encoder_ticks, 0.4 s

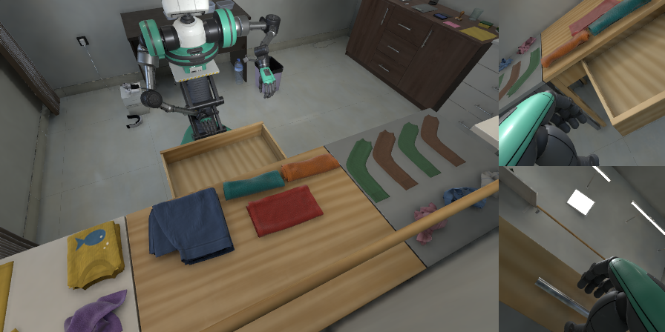R joints 45 23 -114 88 -67 -101 122, 415 -32 723, 91 1 -42, 42 2 91, 49, tips 15 15 124, 21 79 125, 4 79 125, -13 80 121, -27 81 110. L joints -44 81 47 139 58 -62 52, 414 288 921, 1 -9 -100, -100 -4 0, 46, tips 15 -16 125, 21 -77 125, 4 -77 125, -13 -77 121, -27 -80 109. Torso joints 228. Base. Camera 1429 -252 1738, -55 25 -80, 40 92 1
2563,2309,748,3051,1291,898,3434,49,15,15,124,21,79,125,4,79,125,-13,80,121,-27,81,110,1548,2968,2584,3627,2702,1345,2643,46,15,-16,125,21,-77,125,4,-77,125,-13,-77,121,-27,-80,109,228,0,0,2048

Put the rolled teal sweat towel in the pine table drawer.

2589,2357,762,3158,1319,918,3384,50,15,14,124,21,79,125,4,79,125,-13,80,121,-27,82,110,1549,2969,2584,3628,2702,1345,2643,46,15,-16,125,21,-77,125,4,-78,125,-12,-77,122,-27,-80,109,228,0,0,2048
